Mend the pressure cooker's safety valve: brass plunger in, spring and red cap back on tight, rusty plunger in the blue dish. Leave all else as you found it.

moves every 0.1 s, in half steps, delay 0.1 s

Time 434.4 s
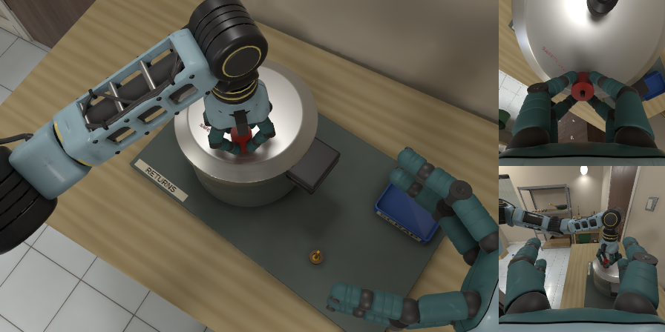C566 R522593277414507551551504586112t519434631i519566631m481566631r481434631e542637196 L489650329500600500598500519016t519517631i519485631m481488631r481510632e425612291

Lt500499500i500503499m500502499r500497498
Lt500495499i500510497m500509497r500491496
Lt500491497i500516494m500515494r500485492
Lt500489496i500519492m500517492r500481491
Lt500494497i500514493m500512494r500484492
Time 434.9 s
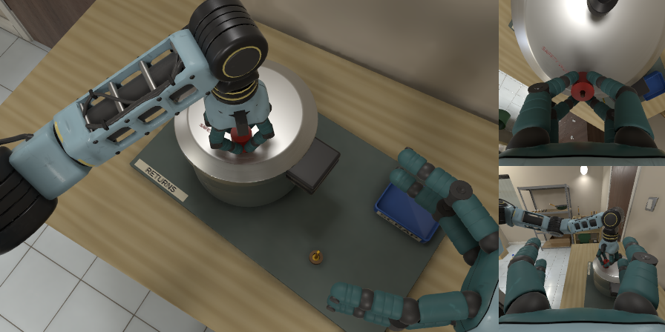C566 R522593277414507551551504586112t519434631i519566631m481566631r481434631e542637196 L489650329500600500598500519007t519512629i519489630m481493630r481508631e425612291

Lt499493498i500514494m500513494r500483492
Lt499496499i500512495m500510496r500485494
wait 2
Lm500511495
Lt500496499i500509496m500508496r500489495
Lt500499500i500503499m500503499r500496499
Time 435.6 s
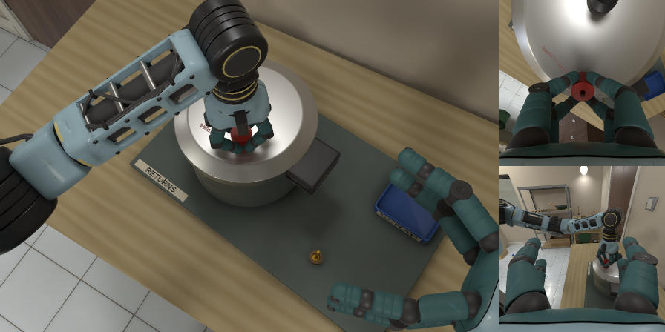C566 R522593277414507551551504586112t519434631i519566631m481566631r481434631e542637196 L489650329500600500598500519010t519514630i519488631m481491631r481509632e425612291

Lt500501500i500499500m500499500r500501500
Lt500503500i500497500m500497500r500503500
Lt500505500i500496500m500496500r500504500
hold
Lm500497500r500503500
Lt500498500
Lr500502500
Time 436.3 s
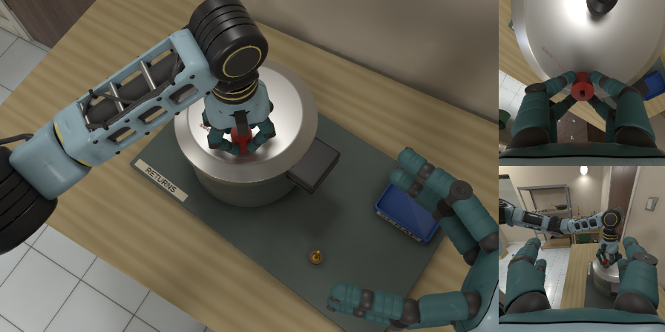C566 R522593277414507551551504586112t519434631i519566631m481566631r481434631e542637196 L489650329500600500598500519017t519517630i519484631m481487631r481514632e425612291

Lr500501500
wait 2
Lt500497501i500505500m500504500r500493499
hold
Lt500496500i500505500m500504500r500493499
Lt499501500i500500499m500502500r500493499
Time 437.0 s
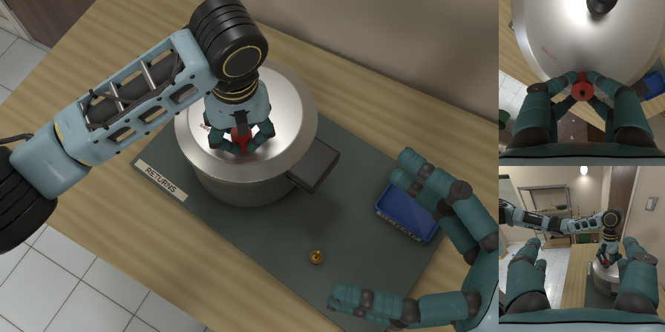C566 R522593277414507551551504586112t519434631i519566631m481566631r481434631e542637196 L489650329500600500598500519012t519514631i519486631m481489631r481510632e425612291

Lt499497499i500505498m500504499r500494498
Lt500492497i500513495m500510495r500488494
Lt500489496i500517493m500515493r500484492
Lt500492497i500513495m500511495r500487494
Lt500493497i500513494m500511495r500487493
Lm500511495r500486493
Lt499492497
Li500513494m500512495
Li500514494r500485493
Lm500513494
hold
Lt500492496i500515493r500484492
Lt500491496
Lt500496498i500508497m500507497r500492496
Lt500501500i500499500m500499500r500501500
Lt499503500i500498500m500498500r500502500
Lt499504500i500496500m500496500r500503500
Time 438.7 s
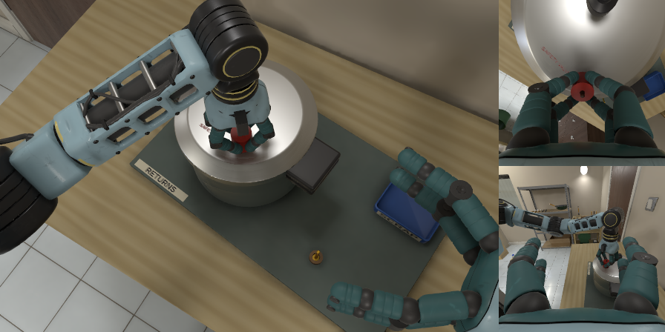C566 R522593277414507551551504586112t519434631i519566631m481566631r481434631e542637196 L489650329500600500598500519009t519513630i519488631m481490630r481511632e425612291

Lt499506500i500494500m500493500r500508499
Lt500506500i500493500m500492500r500509499
Lt500505501r500508499
Lt500500501i500499500m500497501r500503500
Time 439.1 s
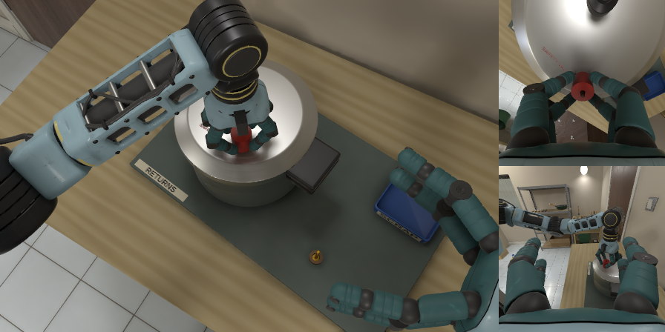C566 R522593277414507551551504586112t519434631i519566631m481566631r481434631e542637196 L489650329500600500598500519022t519519630i519481631m481483630r481519631e425612291

Lr500500501
hold
Lr500498500
Lr500499500
Lt500495500i500504500m500506500r500494500
hold
Lt500494500i500504501m500506500r500495500
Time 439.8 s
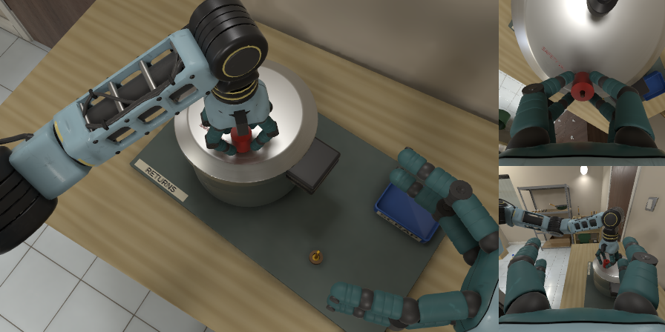C566 R522593277414507551551504586112t519434631i519566631m481566631r481434631e542637196 L489650329500600500598500519016t519516631i519483631m481484631r481516631e425612291

Lt500499500i500504501m500506500r500494500
Li500505500m500506500r500494500
Li500501500m500501500r500494500
Li500500499m500500499r500493499
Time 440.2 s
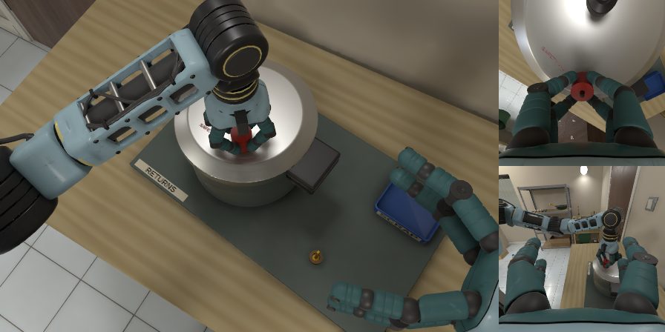C566 R522593277414507551551504586112t519434631i519566631m481566631r481434631e542637196 L489650329500600500598500519011t519514632i519487632m481489632r481511632e425612291

Lt500496499i500505498m500505498r500495498
Lt500492497i500513495m500513495r500489495
Lt500490496i500516494m500516494r500486493
Lm500514494
Lr500486493
hold
Li500514494m500513494r500486493
Lt499492497
Lm500514494r500485493
Lt499491496i500515493m500514493
Lm500515493r500484492
Lt500493497i500512495m500511495r500488494
Lt500498499i500504498m500504498r500496498
Lt500501500i500499500m500499500r500501500
Lt500503500i500497500m500497500r500503500
Lt500505500i500495500m500495500r500504500
